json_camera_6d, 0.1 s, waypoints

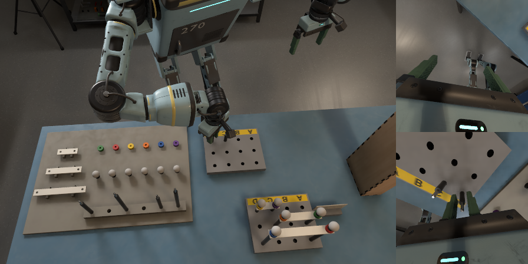R 53 20 1014, 0 53 85, -65 65 -41, 23. L 395 -315 1013, 0 53 85, -90 37 -23, 110. Base. Camera 923, 0 -53 -85
{"right": {"position": [0.053, 0.020, 1.014], "rotation": [0.764, 0.547, -0.343, -0.646, 0.647, -0.405], "gripper": 0.023}, "left": {"position": [0.395, -0.315, 1.013], "rotation": [0.437, 0.765, -0.474, -0.900, 0.370, -0.232], "gripper": 0.110}, "base": [0.000, 0.000, 0.000]}

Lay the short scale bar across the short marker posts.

{"right": {"position": [0.053, -0.006, 0.973], "rotation": [0.763, 0.552, -0.335, -0.646, 0.644, -0.410], "gripper": 0.023}, "left": {"position": [0.395, -0.316, 1.013], "rotation": [0.436, 0.765, -0.473, -0.900, 0.370, -0.231], "gripper": 0.110}, "base": [0.000, 0.000, 0.000]}
